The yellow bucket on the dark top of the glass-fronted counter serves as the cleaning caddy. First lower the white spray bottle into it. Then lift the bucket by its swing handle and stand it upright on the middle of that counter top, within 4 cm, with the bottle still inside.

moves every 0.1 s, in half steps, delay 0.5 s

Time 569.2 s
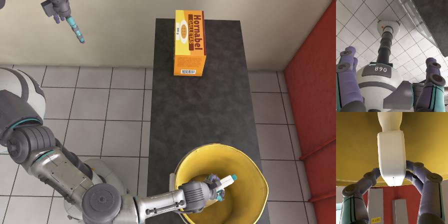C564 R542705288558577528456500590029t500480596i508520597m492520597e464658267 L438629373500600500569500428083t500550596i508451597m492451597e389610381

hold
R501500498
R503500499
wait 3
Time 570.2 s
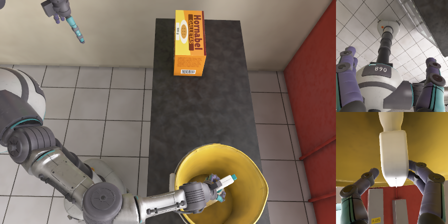C564 R543705287558577528456500590033t500478596i508522597m492522597e465658267 L438629373500600500569500428083t500550596i508451597m492451597e389610381

R480460495492494498500t500496500i500504500m500504500
R477464498486492498500t500499500i500502500m500502500
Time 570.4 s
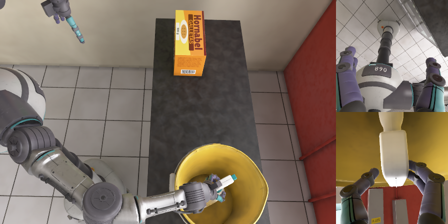C564 R543705287558577528456500590033t500478596i508522597m492522597e465658267 L438629373500600500569500428083t500550596i508451597m492451597e389610381

R477474502479488497500t500495500i500505500m500505500
R478482505473484496500t500499500i500501500m500501500
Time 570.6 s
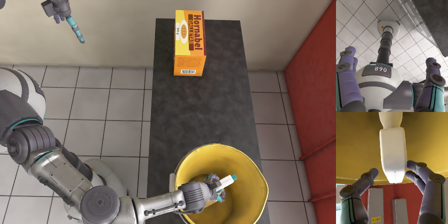C564 R542703287558577528456500590035t500477596i508523597m492523597e463659266 L438629373500600500569500428083t500550596i508451597m492451597e389610381

R480488506469482496500t500496500i500504500m500504500
R479490508469482496500t500499500i500501500m500501500
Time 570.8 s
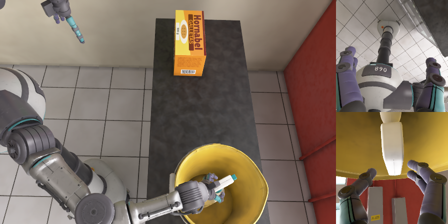C564 R540699286558577528455501589039t500475596i508524597m492524597e461662263 L438629373500600500569500428083t500550596i508451597m492451597e389610381

R479490508469482494500t500495500i500505500m500505500
R479490508469480494500t500499500i500501500m500501500
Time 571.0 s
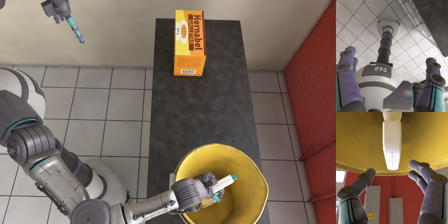C564 R537695286558578525452507587041t500473596i508526597m492526597e459664262 L438629373500600500569500428083t500550596i508451597m492451597e389610381

R479490508469480496500t500496500i500504500m500504500
R479490508469482496500t500499500i500501500m500501500
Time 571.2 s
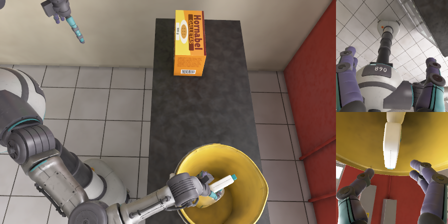C564 R535693286557579520447517583045t500472596i508528597m492528597e458665261 L438629373500600500569500428083t500550596i508451597m492451597e389610381

R479490508469482494500t500496500i500504500m500504500
R479492508469482494500t500499500i500501500m500501500
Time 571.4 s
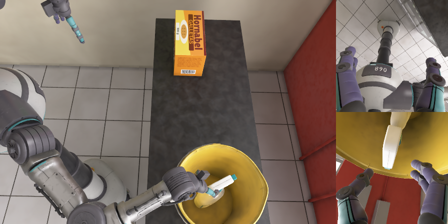C564 R533692287558580515442528576047t500470596i508529597m492529597e457666260 L438629373500600500569500428083t500550596i508451597m492451597e389610381

R479490508469482496500t500497500i500503500m500503500
R476492508470480497500t500499500i500501500m500501500
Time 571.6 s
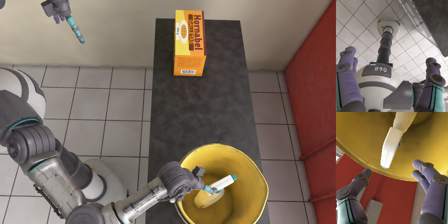C564 R530691288559580510437538568051t500469596i508531597m492531597e456666259 L438629373500600500569500428083t500550596i508451597m492451597e389610381

R470496508472480493500t500497500i500503500m500503500
R459500502473478492500t500499500i500501500m500501500
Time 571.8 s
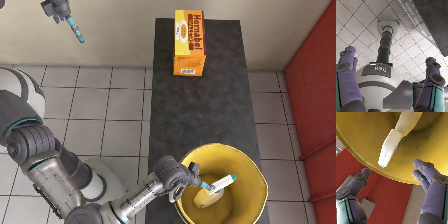C564 R528690288560580504434547558053t500467596i508532597m492532597e456666259 L438629373500600500569500428083t500550596i508451597m492451597e389610381

R443508499476476491500t500498500i500502500m500502500
R429518495481476489500
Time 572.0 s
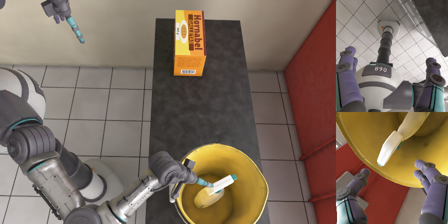C564 R526689289562579499431554548056t500466596i508533597m492533597e455667258 L438629373500600500569500428083t500550596i508451597m492451597e389610381

R427528494485476489500
R435534493487478489500
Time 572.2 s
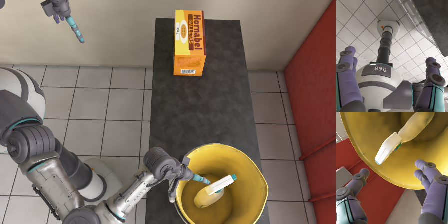C564 R523689290563577495429560536058t500465596i508534597m492534597e454667258 L438629373500600500569500428083t500550596i508451597m492451597e389610381

R456536494491486491500
R479536499495492496500
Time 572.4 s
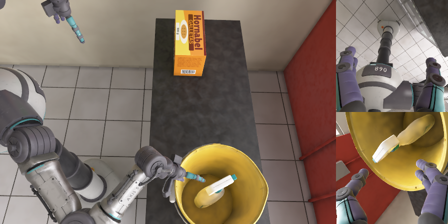C564 R518689290566574493429566524060t500464596i508535597m492535597e451669256 L438629373500600500569500428083t500550596i508451597m492451597e389610381

R494530499
R503522499500498500500
